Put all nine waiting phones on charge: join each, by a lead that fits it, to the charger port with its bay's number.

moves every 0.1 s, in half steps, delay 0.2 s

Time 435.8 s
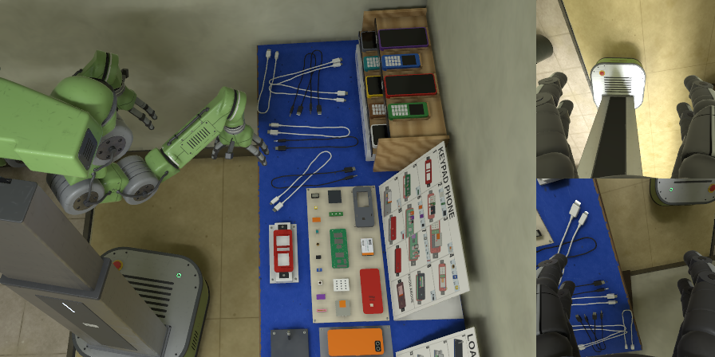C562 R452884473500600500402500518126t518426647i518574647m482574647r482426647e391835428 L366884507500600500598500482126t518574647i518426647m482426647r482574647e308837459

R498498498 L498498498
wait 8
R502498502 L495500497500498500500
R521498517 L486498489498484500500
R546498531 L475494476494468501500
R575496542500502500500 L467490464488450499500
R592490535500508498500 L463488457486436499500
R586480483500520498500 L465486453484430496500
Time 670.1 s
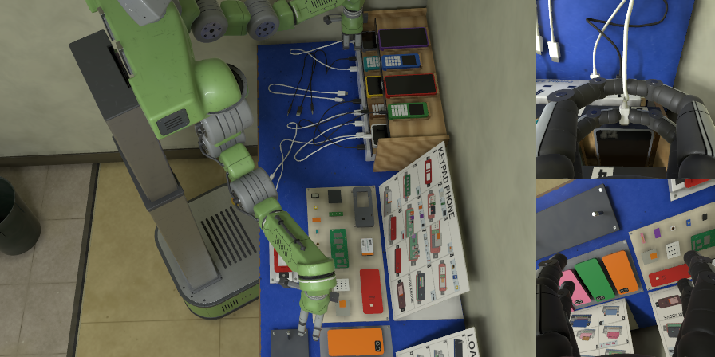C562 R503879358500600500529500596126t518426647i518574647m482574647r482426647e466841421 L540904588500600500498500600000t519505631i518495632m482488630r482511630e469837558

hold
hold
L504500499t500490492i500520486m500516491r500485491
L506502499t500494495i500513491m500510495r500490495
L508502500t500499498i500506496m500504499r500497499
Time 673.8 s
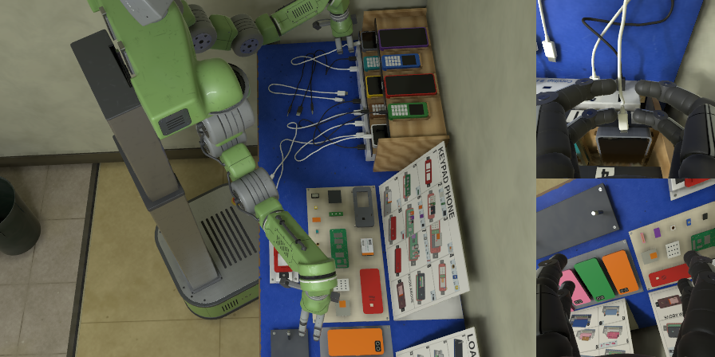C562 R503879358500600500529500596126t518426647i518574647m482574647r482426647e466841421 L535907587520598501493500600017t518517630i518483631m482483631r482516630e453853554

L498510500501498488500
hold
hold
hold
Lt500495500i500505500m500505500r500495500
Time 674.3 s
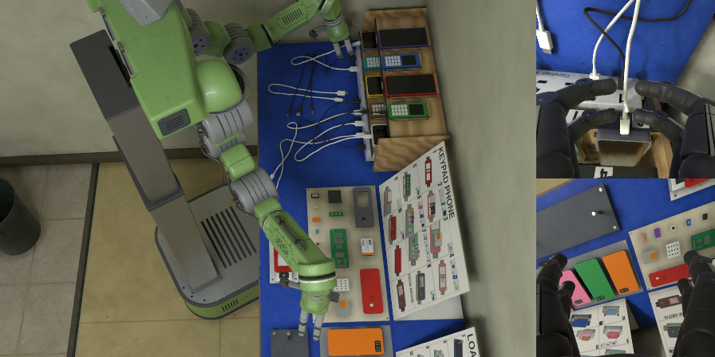C562 R503879358500600500529500596126t518426647i518574647m482574647r482426647e466841421 L536909586529596502490500600017t518517630i518483631m482483631r482516630e448857552

hold
Li500505500m500505500r500495500
Lt500497500i500505500m500505500r500495500
Lt500497500i500505500m500505500r500495500
L498498502t500497500i500505500m500505500r500495500
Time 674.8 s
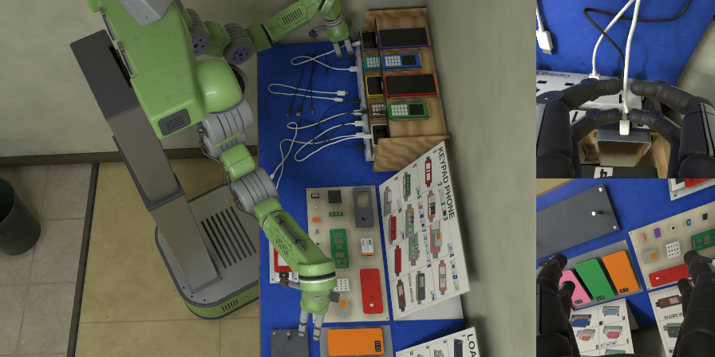C562 R503879358500600500529500596126t518426647i518574647m482574647r482426647e466841421 L536909586529596502490500600006t518511630i518489631m482489631r482510631e448857552

Lt500496500i500505500m500502500r500495500
Lt500496500i500505500m500500499r500500499
Lt500495500i500506499m500500499
Lt500497498i500506496m500506497r500494497
Lt500496496i500508494m500508496r500492496
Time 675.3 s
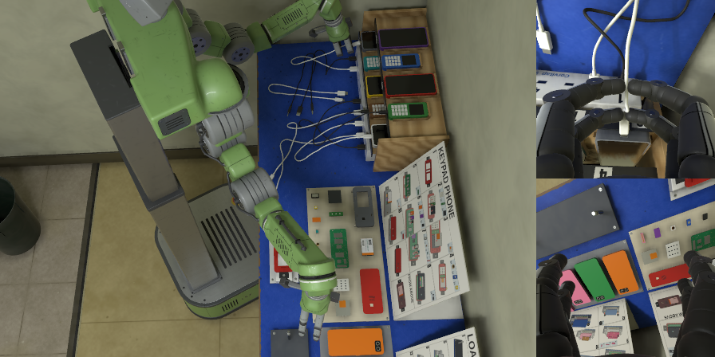C562 R503879358500600500529500596126t518426647i518574647m482574647r482426647e466841421 L536909586529596502490500600000t518508632i518492633m482490631r482508631e448857552

Lr500492497
L498496502501502504500t500495497i500508495m500508496r500492496
L497494503499504512500t500495497i500509495m500509496r500491496
L499490504498506516500t500494497m500510495r500490495
L500488502498506518500t500494496i500510494m500511494r500489494
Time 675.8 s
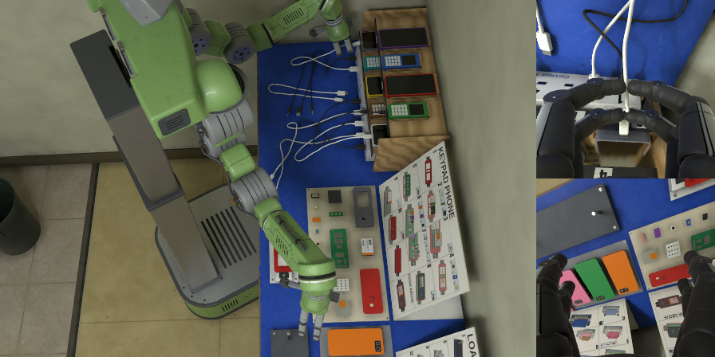C562 R503879358500600500529500596126t518426647i518574647m482574647r482426647e466841421 L535908587524597502492500600000t518508631i518493631m482491631r482507631e450855553

L500488502498506518500t500493496i500511493m500511493r500489493
L500488502500506518500i500512493m500512493r500488493
L500486502499504520500t500492495i500513492m500513492r500487492
L502486502499504520500m500514491r500486491
L502488502499504514500t501491495i500514492
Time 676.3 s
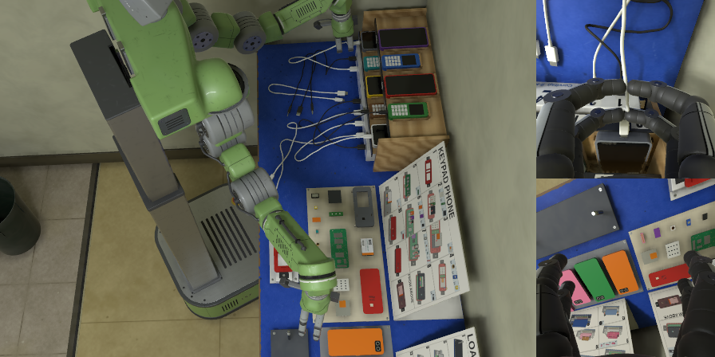C562 R503879358500600500529500596126t518426647i518574647m482574647r482426647e466841421 L535906587507600500496500600000t518508631i518493631m482492631r482507631e460847556

Lt501491494i500515491m500515490r500485490
Li500515490m500516490r500484489
Lt500490494i500516490m500517489r500483489
Lt500490493i500517489m500517488r500483488
Lt500489493i500517488m500518487r500482487
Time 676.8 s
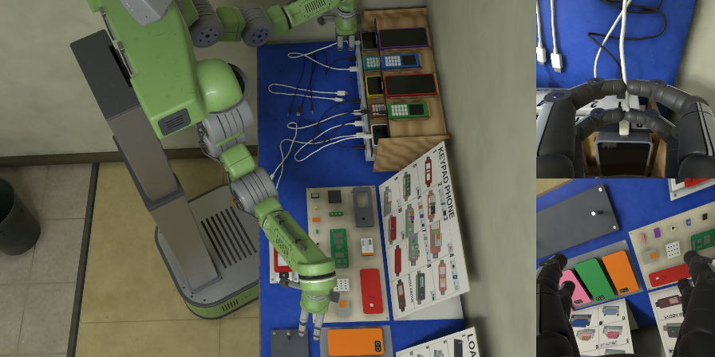C562 R503879358500600500529500596126t518426647i518574647m482574647r482426647e466841421 L534905588500600499498501600000t519508630i518494631m482492631r482507631e463843557

Li500518488m500519487r500481487
L504496501t500488492i500518487m500519486r500480486
L506496501i500519487m500520486r500480485
L510494500i500520486m500521485r500479485
L512494501t499489493r500479484
L514494501t499488492i500519486m500522484r500478483
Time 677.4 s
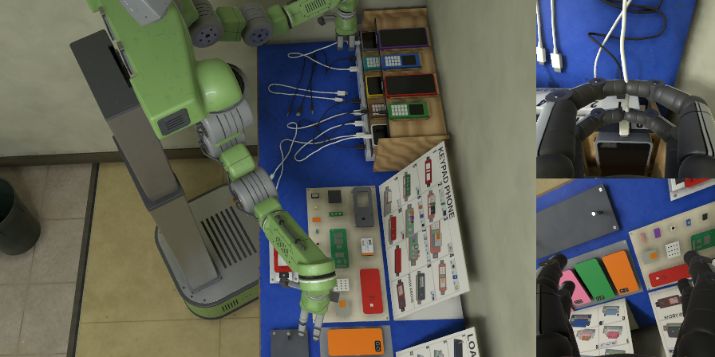C562 R503879358500600500529500596126t518426647i518574647m482574647r482426647e466841421 L534905588500600499498501600000t519506629i518495630m482492631r482507631e464842557

L516492502i500520485m500523483r500477483
Li500521485m500524482r500477482
Lt500487491i500521484r500476481
Li500522483m500525481
hold
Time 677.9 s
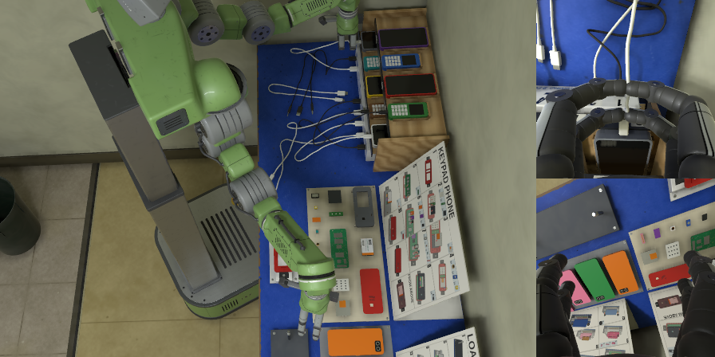C562 R503879358500600500529500596126t518426647i518574647m482574647r482426647e466841421 L536905588500600499498501600000t518505629i518495630m482492631r482507631e465841558

hold
hold
hold
L511492498
L513490499
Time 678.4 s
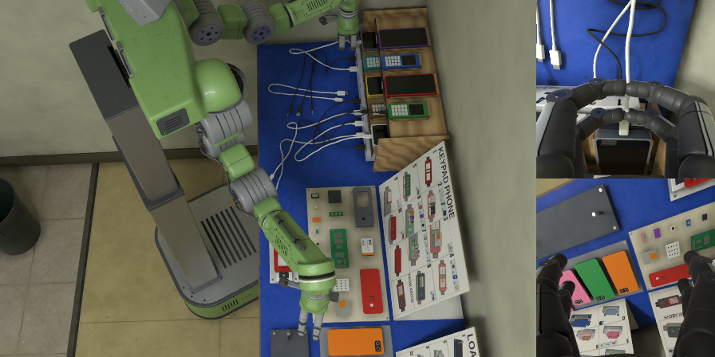C562 R503879358500600500529500596126t518426647i518574647m482574647r482426647e466841421 L536905588500600499498501600000t518505629i518495630m482492631r482507631e465841558

hold
hold
hold
hold
L502496500
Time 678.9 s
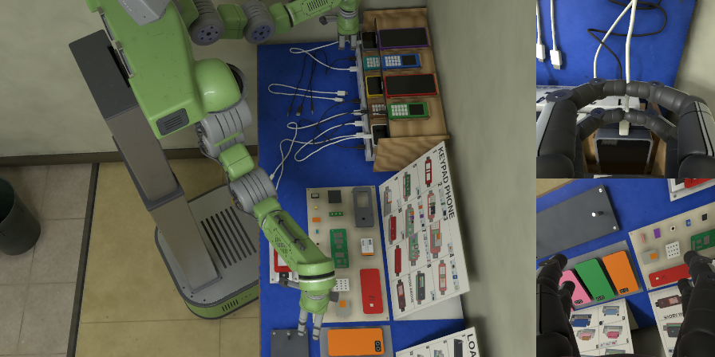C562 R502879358500600500529500596126t518426647i518574647m482574647r482426647e466841421 L536905588500600499498501600000t518505629i518495630m482492631r482507631e466841558

L494498501i500521484m500524481
L492500500t500493494i500514489m500517487r500483487
L494500501t500503499i500500497m500503495r500498495
Lt500510502i500489501m500493499r500509499
Lt500512503i500486502m500491500r500511500
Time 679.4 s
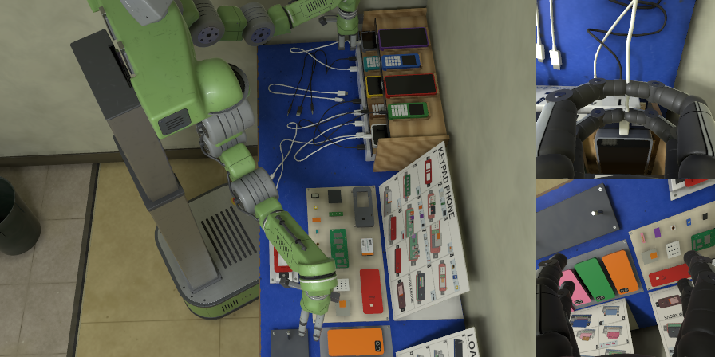C562 R503879358500600500529500596126t518426647i518574647m482574647r482426647e466841421 L536905588500600500498500600000t518506628i518496629m482492631r482507631e464842557

Lt501509502i500487502m500490501r500510501
Lt501503501i500495501m500495501r500505501
Lm500499500r500501500
L496496501t500499500i500501500
L492482500
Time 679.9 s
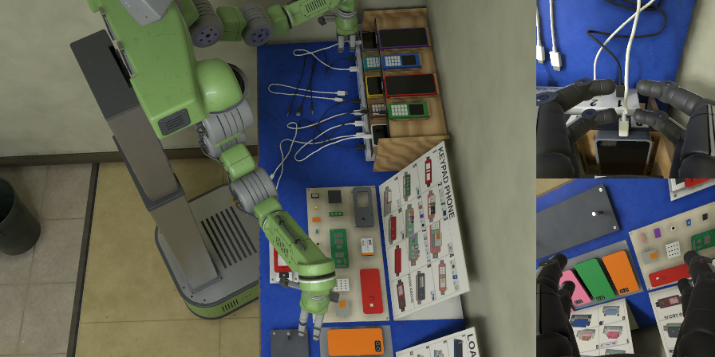C562 R503879358500600500529500596126t518426647i518574647m482574647r482426647e466841421 L535905588501600500498500600020t519518631i518482631m482482631r482518630e464842557

L486466499
L473462492
L466470486
L476484490
hold
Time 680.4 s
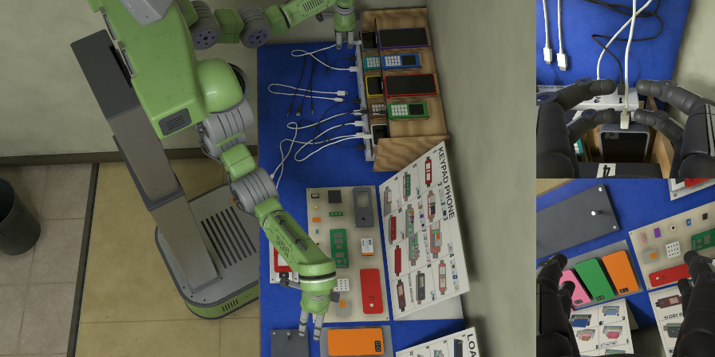C562 R503879358500600500529500596126t518426647i518574647m482574647r482426647e466841421 L531899586501600500498500600019t519517631i518483631m482483630r482517630e459845556

hold
hold
hold
hold
L487470495500512500500t500503500i500497500m500497500r500503500e498504498
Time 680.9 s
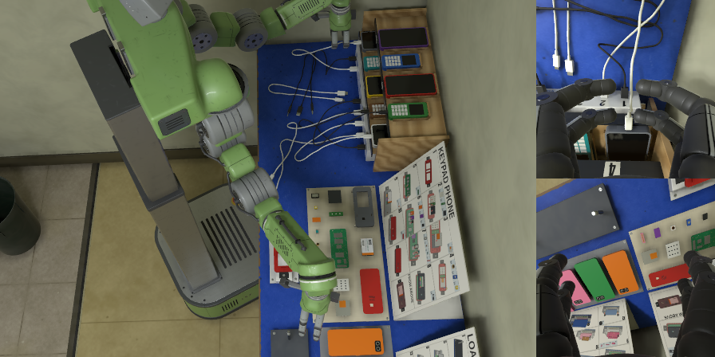C562 R503879358500600500529500596126t518426647i518574647m482574647r482426647e466841421 L530898586501600500498500600019t519517631i518483631m482483630r482517630e459846555

Re500494502 L477444491500526500500e493502494
L461448481500546500500i500498500m500498500r500502500
L447472472500564502500
L442504468500576502500
L442526468500580500500
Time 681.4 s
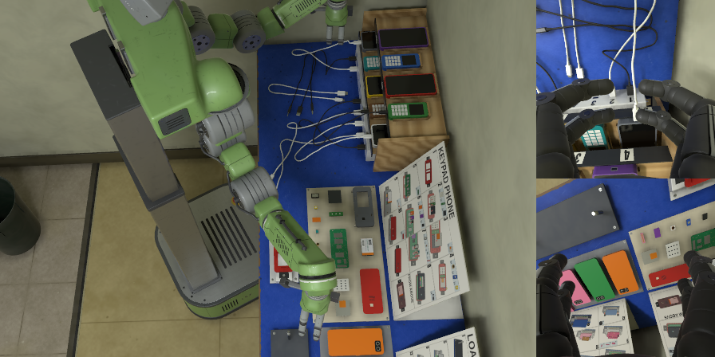C562 R503879358500600500529500596126t518426647i518574647m482574647r482426647e466840421 L524889583501600500524500597024t519520631i518480631m482480631r482520630e453848553

L442538464500580502500
L445540463500578502500
L447540463500578500500
L445540463500580500500
L445542461500578502500
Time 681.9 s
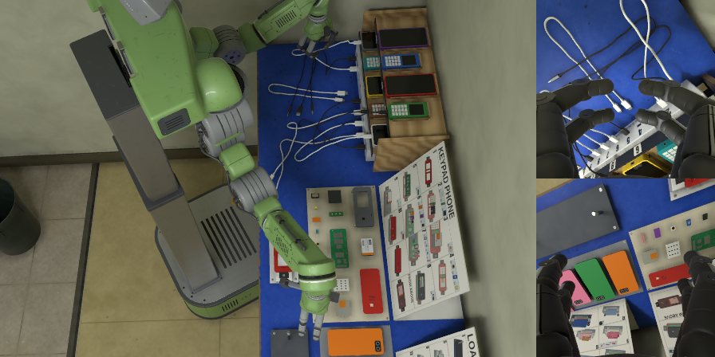C562 R503879358500600500529500596126t518426647i518574647m482574647r482426647e466840421 L509897573501600500583500556024t519520631i518480631m482480631r482520631e438855545

L448550459500576502500
L455570463500568500500
L460588468500558500500
L471586475500544500500
L479570483498528500500
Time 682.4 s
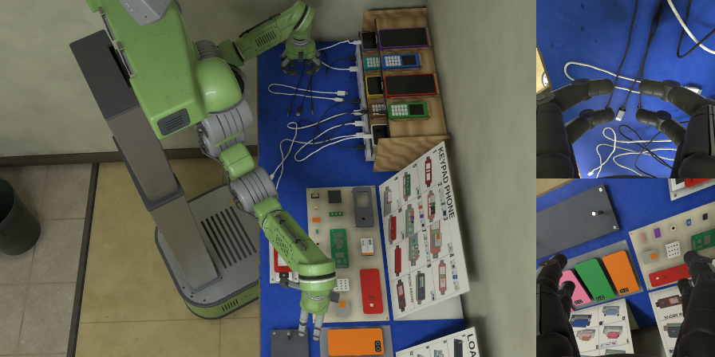C562 R503879358500600500529500596126t518426647i518574647m482574647r482426647e466840421 L496912563500600500599500489024t519520631i518480631m482480631r482520631e422862538

L488540491498514498500
L494514499
hold
hold
L496506489517500496500t500496500i500503500m500503500r500497500
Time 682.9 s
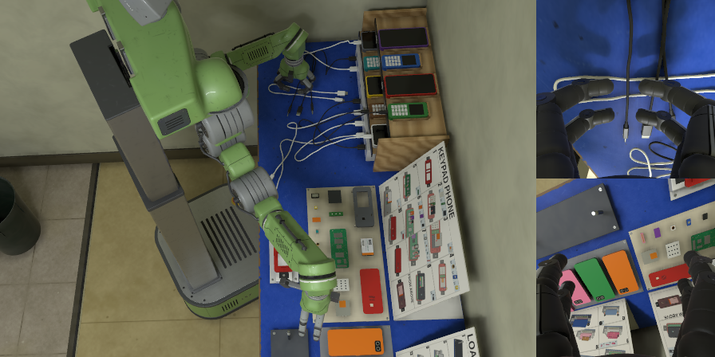C562 R503879358500600500529500596126t518426647i518574647m482574647r482426647e466840421 L492925559500600500596500471024t519520631i518480631m482480631r482520630e419864536

L495514478535500491500t500494500i500505500m500505500r500495500
L495516478531500491500i500505500m500505500r500495500
L495516487518500492500t500499499i500503499m500503499r500497499
L495518493t500494496i500511494m500511494r500489494
L497518497502500498500t500501499i500502499m500501499r500499499
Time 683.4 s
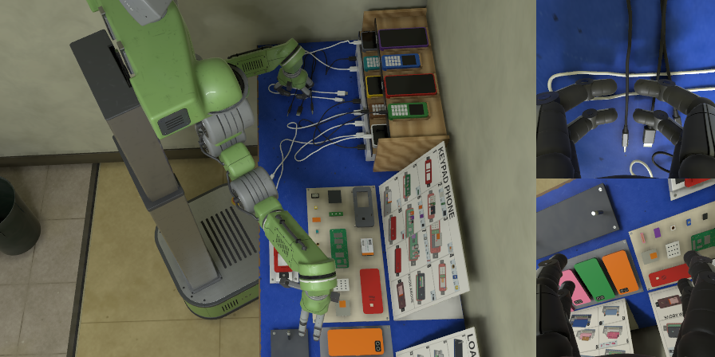C562 R503879358500600500529500596126t518426647i518574647m482574647r482426647e466840421 L492928556505598519596500471014t519515631i518485631m482485630r482515630e412866533

L498512502t500496498i500508497m500508497r500492497
Lt500501502i500499503m500498503r500502503
L498500500t500497502i500502503m500502503r500498503
Lt500497502i500502503m500502503r500498503
Lt500495501i500504501r500497502
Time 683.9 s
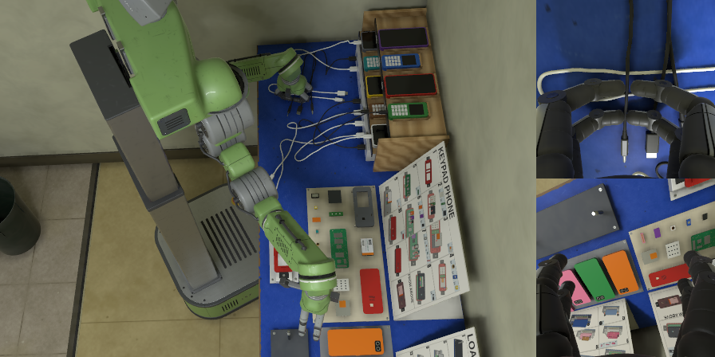C562 R503879358500600500529500596126t518426647i518574647m482574647r482426647e466840421 L492931555507598521596500471005t519512629i518491629m482491628r482509628e411867533

Lt500495500i500505500m500504501r500496501
Lt500495500i500505500m500505501r500495501
L498502502t500495499i500506499m500505500r500495500
L497492503t500495499m500501499r500499499
L497478503t500494499m500501499
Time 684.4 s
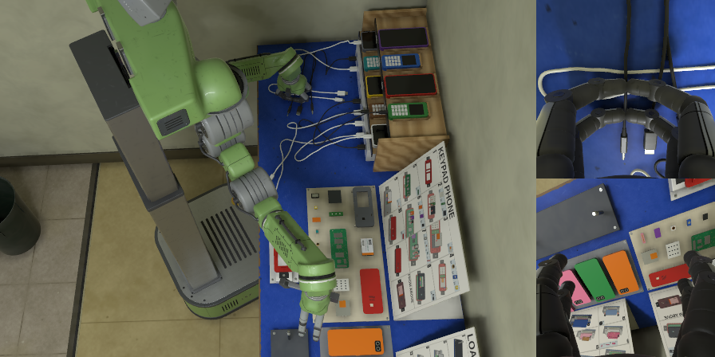C562 R503879358500600500529500596126t518426647i518574647m482574647r482426647e466840421 L492930555507598521596499471000t519507632i518494632m482492632r482507632e411867533

L498460502t500496497i500507495m500506496r500494496
L498454500t500490492i500517488m500516490r500484490
L498468500t500484486i500526479m500524482r500476482
Lt500481484i500529475m500528477r500472477
hold
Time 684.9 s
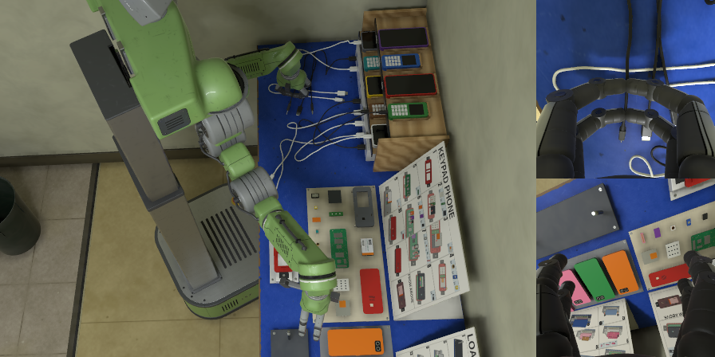C562 R503879358500600500529500596126t518426647i518574647m482574647r482426647e466840421 L492922555507598521596499471000t519505632i518495632m482493631r482507631e411865533

hold
hold
hold
L500500502
hold
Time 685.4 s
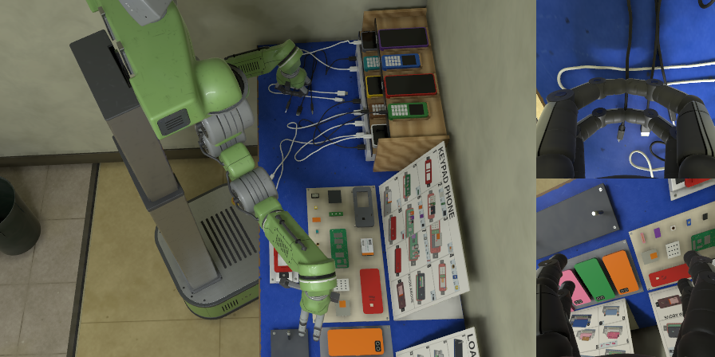C562 R503879358500600500529500596126t518426647i518574647m482574647r482426647e466840421 L492921555507598521596500471000t519505632i518495632m482494631r482506631e411865533

L500500502
hold
hold
L494500501
L475506494500498500500
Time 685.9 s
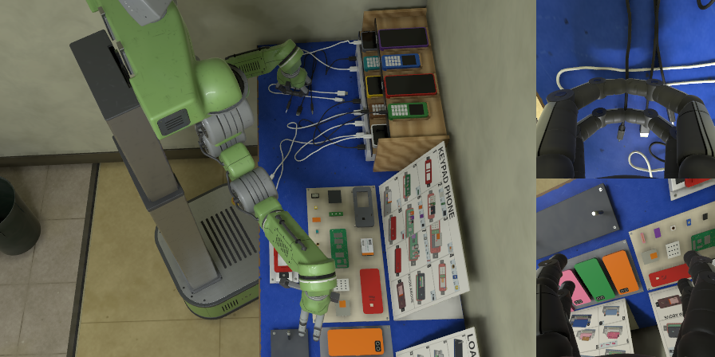C562 R503879358500600500529500596126t518426647i518574647m482574647r482426647e466840421 L492921556507598521596500471000t519505632i518495632m482494631r482506631e412865533

L452510487500494500500
L431510480500492500500
L423506478500492500500
L440512482500494500500
L465522490
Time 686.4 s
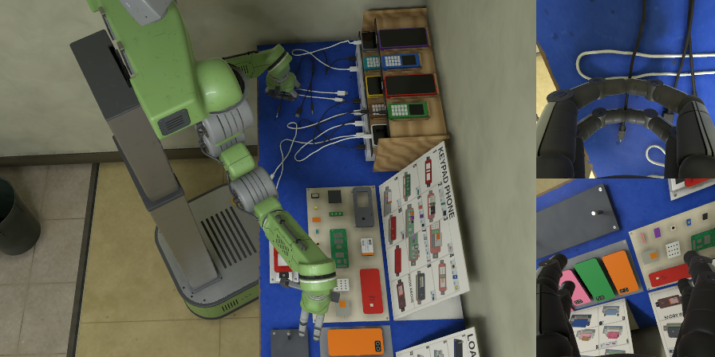C562 R503879358500600500529500596126t518426647i518574647m482574647r482426647e466840421 L479923552506598521597500476000t519505632i518495632m482493631r482506631e398865531

L479530495
L484530496t499482485m500527478r500473478
L490518498t499488489i500521483m500520485r500481485
Lt500500496i500504494m500504495r500496495
Lt501510499i500491498m500493499r500508499
